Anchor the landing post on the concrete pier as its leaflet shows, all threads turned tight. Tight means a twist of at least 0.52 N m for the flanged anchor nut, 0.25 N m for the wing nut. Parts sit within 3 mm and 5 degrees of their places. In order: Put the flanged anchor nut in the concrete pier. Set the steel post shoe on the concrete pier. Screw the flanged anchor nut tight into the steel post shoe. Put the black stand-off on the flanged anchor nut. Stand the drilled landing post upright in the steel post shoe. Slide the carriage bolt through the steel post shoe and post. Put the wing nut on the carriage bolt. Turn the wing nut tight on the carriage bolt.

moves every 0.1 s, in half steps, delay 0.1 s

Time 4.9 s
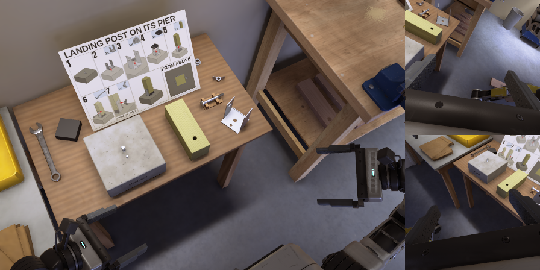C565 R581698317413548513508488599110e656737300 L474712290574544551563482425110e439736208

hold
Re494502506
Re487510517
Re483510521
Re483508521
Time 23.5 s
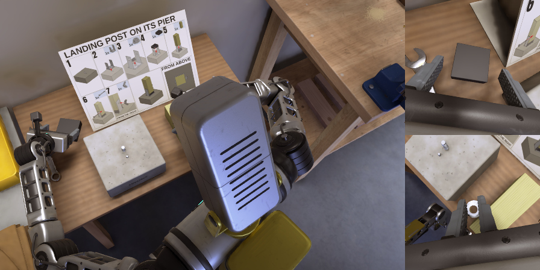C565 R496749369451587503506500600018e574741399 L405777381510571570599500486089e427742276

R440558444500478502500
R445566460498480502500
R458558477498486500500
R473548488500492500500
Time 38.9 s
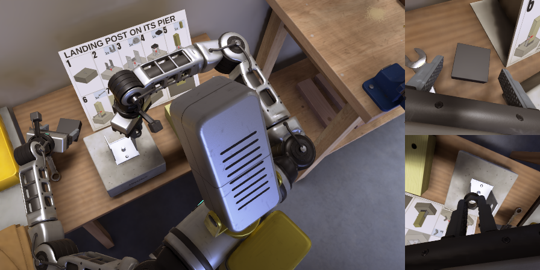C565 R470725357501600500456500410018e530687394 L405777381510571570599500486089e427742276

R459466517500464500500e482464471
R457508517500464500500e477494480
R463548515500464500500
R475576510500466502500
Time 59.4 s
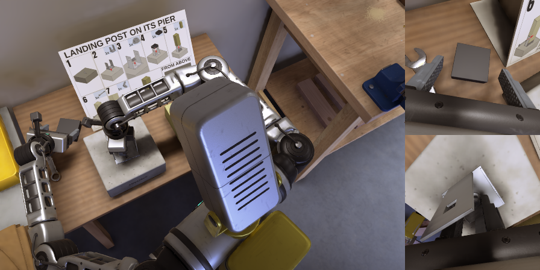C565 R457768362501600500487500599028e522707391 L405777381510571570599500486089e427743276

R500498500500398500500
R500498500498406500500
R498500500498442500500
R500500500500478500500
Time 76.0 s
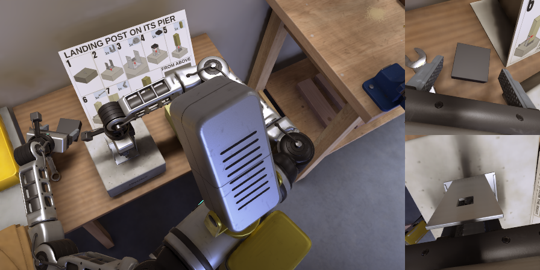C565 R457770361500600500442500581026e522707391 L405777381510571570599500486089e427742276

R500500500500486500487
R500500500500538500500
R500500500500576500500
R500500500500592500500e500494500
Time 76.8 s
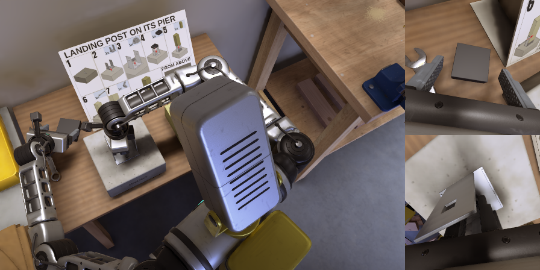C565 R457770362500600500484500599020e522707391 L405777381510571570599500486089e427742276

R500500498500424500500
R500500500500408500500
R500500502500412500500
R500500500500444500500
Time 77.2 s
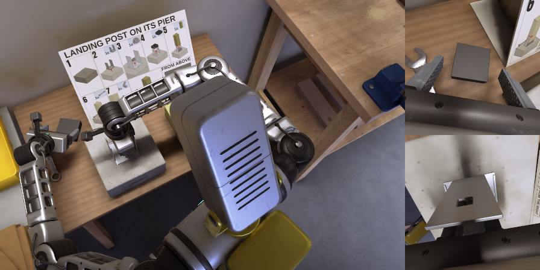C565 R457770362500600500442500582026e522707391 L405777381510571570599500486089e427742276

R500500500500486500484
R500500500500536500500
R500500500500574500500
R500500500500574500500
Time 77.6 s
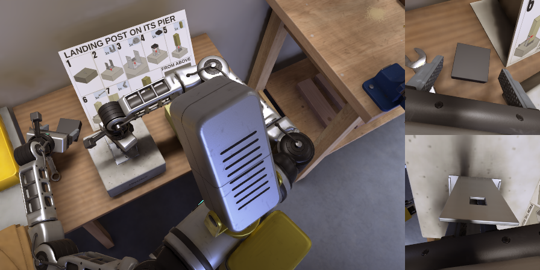C565 R457770362500600500432500573018e522707391 L405777381510571570599500486089e427742276

R500500500500556500500
R502500500500540500500
R502500500500530500500
R502500500500522500500
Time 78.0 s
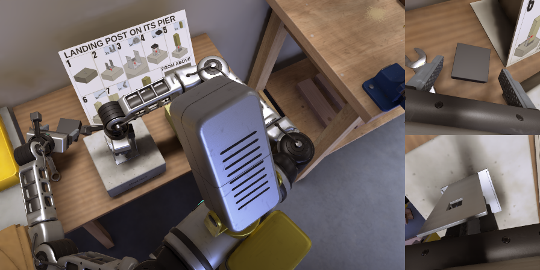C565 R457770362500600500471500596018e522707391 L405777381510571570599500486089e427742276

R502500500500516500500
R502500500500512500500
R502500500500508500500
hold
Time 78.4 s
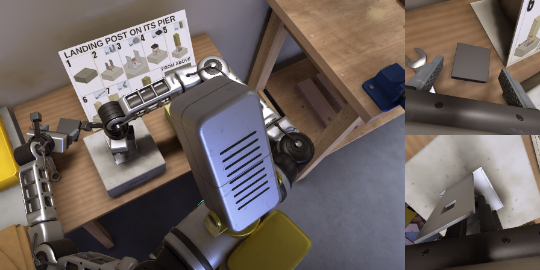C565 R457770362500600500484500599018e522707391 L405777381510571570599500486089e427742276

hold
R502500498500458500510
R502500498500418500508
R500500500498404500500
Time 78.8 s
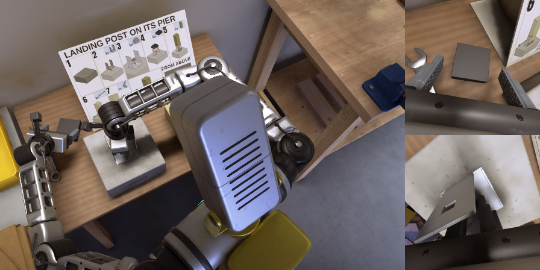C565 R457770362500600500475500597028e522707391 L405777381510571570599500486089e427742276

R500500502498412500500
R500500500500444500500
R500500500500486500484
R500500500500536500500
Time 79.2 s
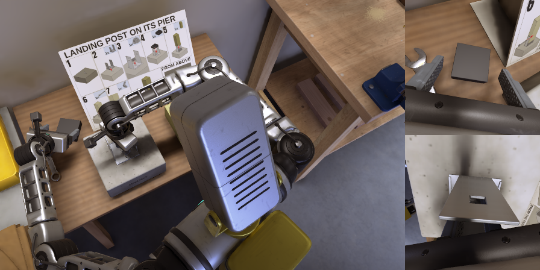C565 R457770362500600500425500566026e522707391 L405777381510571570599500486089e427742276

R500500500500574500500
R500500500500574500500
R500498500500556500500
R500498500500540500500
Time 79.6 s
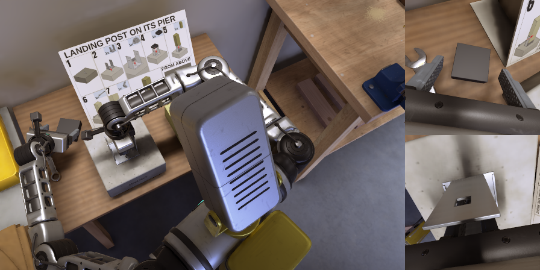C565 R457770362500600500456500590020e522707391 L405777381510571570599500486089e427742276

R500498500500530500500
R500498500500522500500
R500498498500518500500
R500498498500514500500
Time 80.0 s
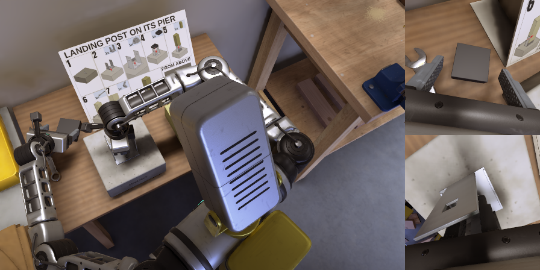C565 R457770362500600500479500598020e522708391 L405777381510571570599500486089e427742276

R500498498500508500500
hold
hold
R500498498500462500510
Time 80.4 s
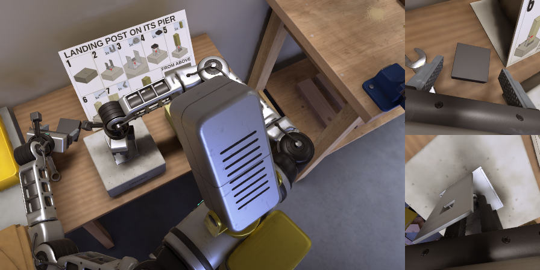C565 R457770362500600500485500599020e522708391 L405777381510571570599500486089e427742276

R500498498500422500506
R500500500500406500500
R500502502500412500500
R500500502500444500500
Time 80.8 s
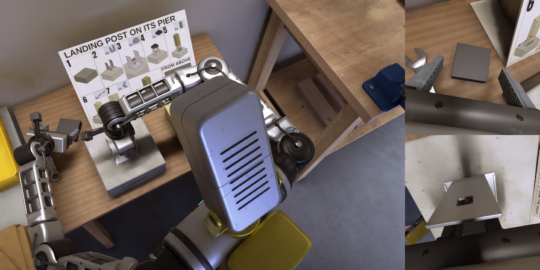C565 R457769361500600500442500581026e522708391 L405777381510571570599500486089e427742276

R502500500500486500484
R500500500500538500500
R500500500500574500500
R500500500500572500500e500494500
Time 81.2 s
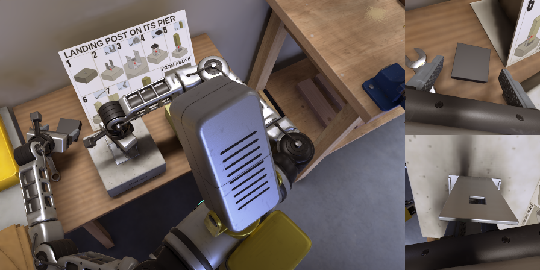C565 R457770362500600500432500574019e522708391 L405777381510571570599500486089e427742276

R500500500500554500500
R500500500500542500500
R500500500500534500500
R502500500500526498500
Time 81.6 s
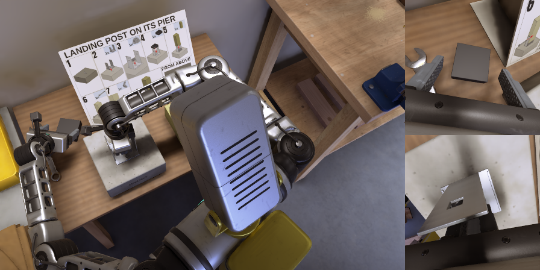C565 R457770362500600500469500595018e522707391 L405777381510571570599500486089e427742276

R500500500500522500500
R500500500500518500500
R500500500500514500500
hold
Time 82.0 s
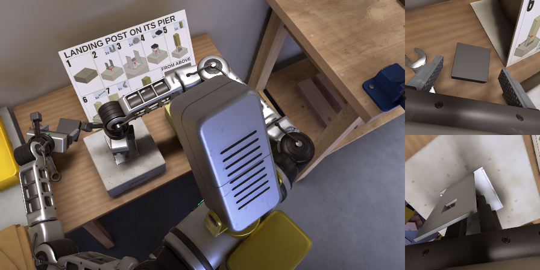C565 R457770362500600500481500598019e522707391 L405777381510571570599500486089e427742276

hold
R500500498500506500510 L503518510500496500500
R500500498500506500508 L505538518500494500500
L505542520
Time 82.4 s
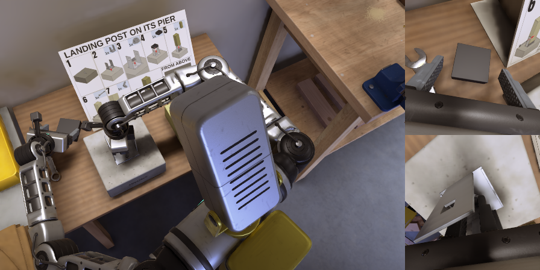C565 R457770362500600500484500599021e522707391 L405779382509571570599500487089e427742277

R500500500500498500500 L503534516500498500500
R500500500500478500500 L501530512
R500496500500460500500 L501528510
R500480500500466500500 L500516506
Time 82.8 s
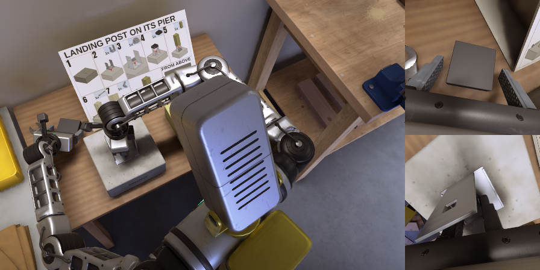C565 R457770362500600500478500598027e522707391 L406787386508571570599500489089e430745281

R500456500500480500503 L500506502500500500460
R500430500500486500500 L500500500500500500460
R502412502500486500504 L500498500500500500460
R508404505
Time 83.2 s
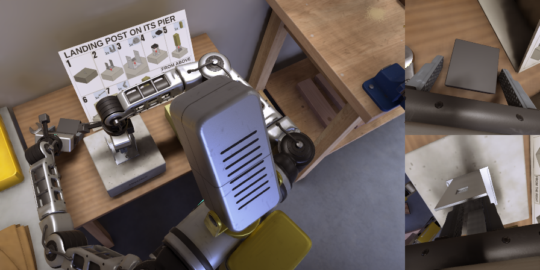C565 R457760362500600500460500592030e522702391 L406789386508571570599500489089e431745282

R517410509500504496508 L500496500
R531438514498518494500 L500482500
R541466519498532494507 L500464500500500500490
R548486525497538492500 L500454500500500500490
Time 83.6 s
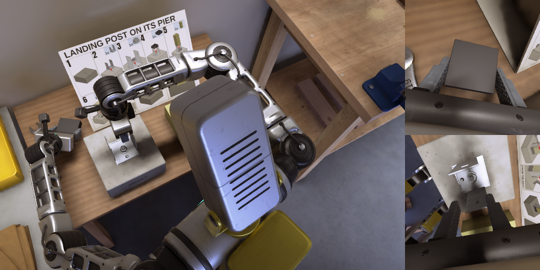C565 R460742363502600499462501593042e525693392 L406787386508571570599500489069e431744282

R546498523497534492500 L500454500500500500490
R529502514500522496500 L500474500
R510502505500508498500 L500492500
R500500500
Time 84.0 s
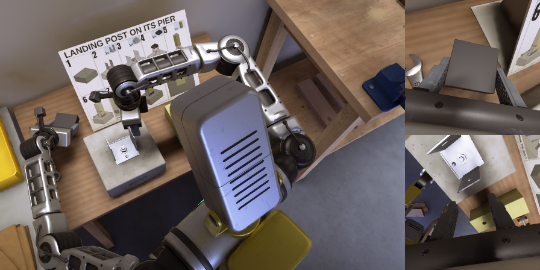C565 R469741368506600497485504599049e533693397 L406779386508571570599500489069e428742281

hold
hold
hold
R521508511500516498508 L507478491502502500500
R542516521500532494515 L515454483502506500500e488498477
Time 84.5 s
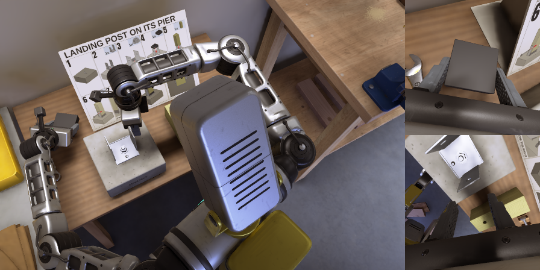C565 R469741368506600497485504599049e532693397 L406779386508571570599500489069e428742281

R550520525498538494500 L524430472500510500500e482490471
R546524523498536494508 L534416464498516500500
R544528523497536492500e545506519 L539406459500522500500
R544530521497538492507 L545408457500526498500
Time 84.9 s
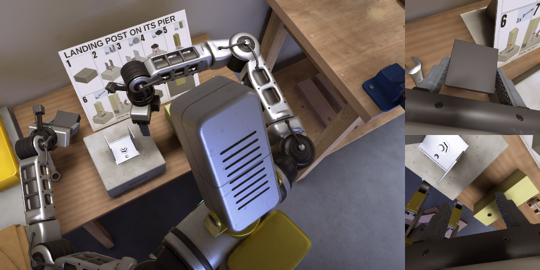C565 R479745373509599494511505599072e541695402 L411765381512571570598501482069e425739275

R544530521498538494500 L551412452500528498500
R542534521498536494508 L557414450500532500500
R539534519497536492500 L565422448500536500500
R539536517499538492500 L571432447500538498500
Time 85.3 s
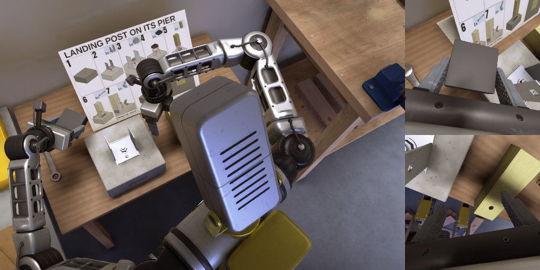C565 R488752378511599489539506592087e551698405 L422746371526571566593501462069e421733269

R539538517499538492500 L577448447500538498500
R537538518498536494500 L585464448500538500500
R537538518498536494500 L585490456500540500500
R535540518498538494500 L584512470500540498500
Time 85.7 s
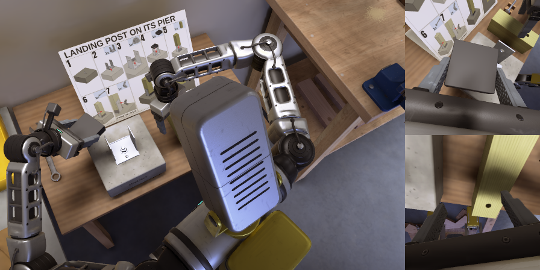C565 R497760382513598484564504577087e559702407 L438734359543571556579501439069e419730266

R535542518497538492500 L574530495500540498500
R533540516497534492500 L557536514500538500500
R527534510500528494500 L536532526500530500500
R517524507500520496500 L518522527500520500500
